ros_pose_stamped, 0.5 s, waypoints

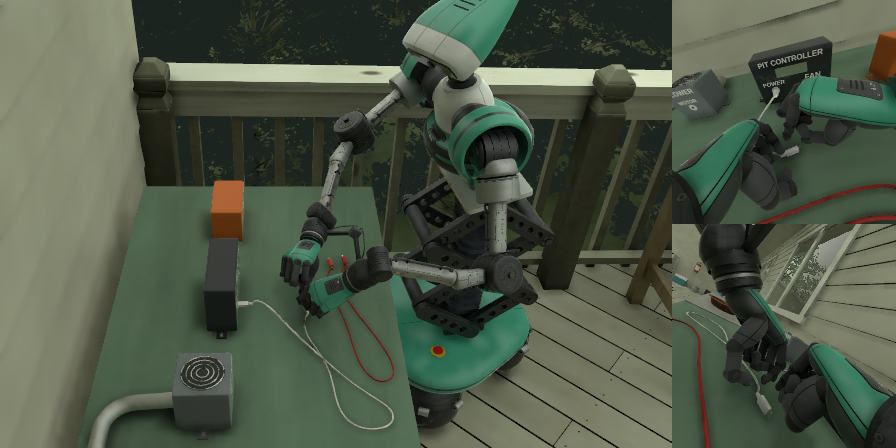R 565 333 765, 26 58 -78, 47 63 62, 0, tips 21 44 80, 17 47 124, 6 44 75, -10 40 66, -22 38 60. L 528 349 748, 7 -38 -92, -99 -13 -2, 10, tips 18 -29 107, 18 -65 107, 7 -44 74, -10 -40 66, -22 -39 60. Base. Camera 812 1542 1933, -20 -77 -61, -97 22 5
right_pose: {position: {x: 0.5650, y: 0.3326, z: 0.7652}, orientation: {x: 0.275, y: 0.901, z: 0.333, w: 0.040}}
right_gripper: {position: 0.0000}
right_thumb: {thumb_x: 0.0208, thumb_y: 0.0436, thumb_z: 0.0804}
right_index: {index_x: 0.0172, index_y: 0.0474, index_z: 0.1244}
right_middle: {middle_x: 0.0061, middle_y: 0.0435, middle_z: 0.0748}
right_ring: {ring_x: -0.0096, ring_y: 0.0397, ring_z: 0.0663}
right_little: {little_x: -0.0221, little_y: 0.0383, little_z: 0.0596}
left_pose: {position: {x: 0.5284, y: 0.3495, z: 0.7479}, orientation: {x: 0.734, y: -0.649, z: 0.155, w: 0.123}}
left_gripper: {position: 0.0098}
left_thumb: {thumb_x: 0.0175, thumb_y: -0.0294, thumb_z: 0.1066}
left_index: {index_x: 0.0176, index_y: -0.0645, index_z: 0.1074}
left_middle: {middle_x: 0.0066, middle_y: -0.0438, middle_z: 0.0745}
left_ring: {ring_x: -0.0099, ring_y: -0.0402, ring_z: 0.0661}
left_little: {little_x: -0.0215, little_y: -0.0388, little_z: 0.0597}
base: {forward: 0.0000, left: 0.0000, turn_left: 0.000}

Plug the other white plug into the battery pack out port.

right_pose: {position: {x: 0.5652, y: 0.3327, z: 0.7650}, orientation: {x: 0.275, y: 0.901, z: 0.333, w: 0.040}}
right_thumb: {thumb_x: 0.0212, thumb_y: 0.0439, thumb_z: 0.0804}
right_index: {index_x: 0.0171, index_y: 0.0473, index_z: 0.1245}
right_middle: {middle_x: 0.0061, middle_y: 0.0435, middle_z: 0.0747}
right_ring: {ring_x: -0.0097, ring_y: 0.0397, ring_z: 0.0662}
right_little: {little_x: -0.0220, little_y: 0.0381, little_z: 0.0601}
left_pose: {position: {x: 0.5464, y: 0.3536, z: 0.7151}, orientation: {x: 0.733, y: -0.651, z: 0.155, w: 0.125}}
left_gripper: {position: 0.0099}
left_thumb: {thumb_x: 0.0176, thumb_y: -0.0293, thumb_z: 0.1066}
left_index: {index_x: 0.0175, index_y: -0.0643, index_z: 0.1074}
left_middle: {middle_x: 0.0066, middle_y: -0.0439, middle_z: 0.0746}
left_ring: {ring_x: -0.0100, ring_y: -0.0401, ring_z: 0.0656}
left_little: {little_x: -0.0216, little_y: -0.0389, little_z: 0.0595}
base: {forward: 0.0001, left: 0.0000, turn_left: 0.000}
